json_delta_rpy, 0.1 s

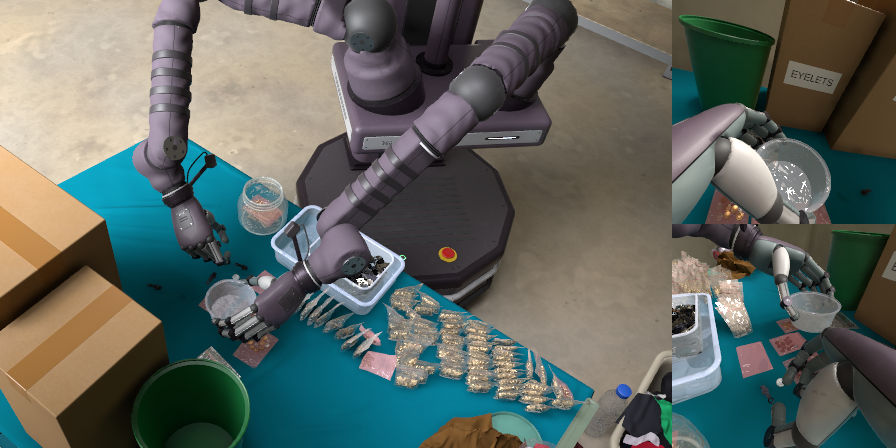R 317 -499 43, -2 52 -85, 100 4 0, 11, tips 16 23 121, 16 62 123, 6 35 80, -9 32 70, -22 31 63. L 482 -502 90, -39 -66 -64, -87 50 0, 83, tips 15 7 140, 21 -92 140, 4 -91 141, -12 -87 136, -28 -90 120. Camera 1230 -525 1210, -63 17 -76, 16 98 9

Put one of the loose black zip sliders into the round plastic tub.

{"right": {"grip": 0.10}, "left": {"grip": 0.60}}
